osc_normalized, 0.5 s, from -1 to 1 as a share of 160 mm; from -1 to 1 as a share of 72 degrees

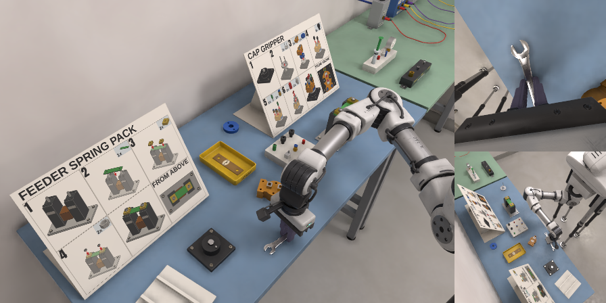R 563 173 892, 0 0 -100, 99 -17 0, 13. Base. Camera 305 697 1736, 48 -53 -69, -74 -67 0

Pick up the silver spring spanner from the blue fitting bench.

[0.000, -0.018, 0.200, 0.000, 0.000, 0.000, 1.00, 0.000, 0.000, 0.000]
